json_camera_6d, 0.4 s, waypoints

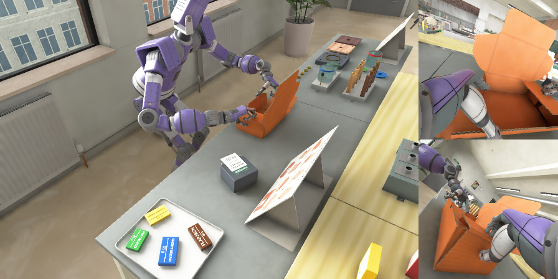R 203 -97 1467, 67 45 59, 64 -75 -16, 43, tips 15 20 125, 23 78 125, 6 77 125, -10 40 66. L 334 -232 1636, -38 92 -14, -86 -28 44, 96, tips 14 25 118, 23 -93 128, 5 -106 126, -10 -40 66. Base. Camera 925, -3 -78 -62
{"right": {"position": [0.203, -0.097, 1.467], "rotation": [-0.375, -0.482, 0.792, 0.639, -0.754, -0.156], "gripper": 0.043, "thumb": [0.015, 0.020, 0.125], "index": [0.023, 0.078, 0.125], "middle": [0.006, 0.077, 0.125], "ring": [-0.010, 0.040, 0.066]}, "left": {"position": [0.334, -0.232, 1.636], "rotation": [-0.358, -0.287, -0.889, -0.855, -0.282, 0.435], "gripper": 0.096, "thumb": [0.014, 0.025, 0.118], "index": [0.023, -0.093, 0.128], "middle": [0.005, -0.106, 0.126], "ring": [-0.010, -0.040, 0.066]}, "base": [0.000, 0.000, 0.000]}

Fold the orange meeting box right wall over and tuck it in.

{"right": {"position": [0.208, -0.092, 1.470], "rotation": [-0.545, -0.426, 0.722, 0.631, -0.775, 0.019], "gripper": 0.036, "thumb": [0.015, 0.027, 0.125], "index": [0.023, 0.077, 0.125], "middle": [0.006, 0.077, 0.125], "ring": [-0.010, 0.040, 0.066]}, "left": {"position": [0.335, -0.230, 1.637], "rotation": [-0.348, -0.281, -0.894, -0.854, -0.298, 0.426], "gripper": 0.096, "thumb": [0.014, 0.026, 0.117], "index": [0.020, -0.100, 0.126], "middle": [0.006, -0.099, 0.128], "ring": [-0.010, -0.040, 0.066]}, "base": [0.000, 0.000, 0.001]}
